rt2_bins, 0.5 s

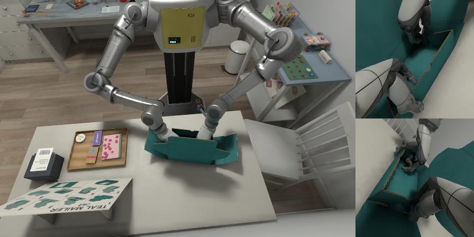R 648 -104 41, 24 -12 -96, 47 88 1, 0, tips 18 43 122, 20 56 123, 7 48 68, -11 47 60. L 603 63 20, -15 12 -98, -80 57 19, 35, tips 12 -9 133, 18 -72 133, 7 -47 79, -11 -43 70. Base. Camera 964 -89 873, -51 3 -86, 8 100 -1

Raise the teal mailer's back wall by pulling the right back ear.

0 127 129 126 128 128 127 255 128 128 128 128 128 128 128 128 128 128 128 128 128 127 136 127 126 128 139 128 128 128 128 128 128 128 128 128 128 128 128 128 128 128
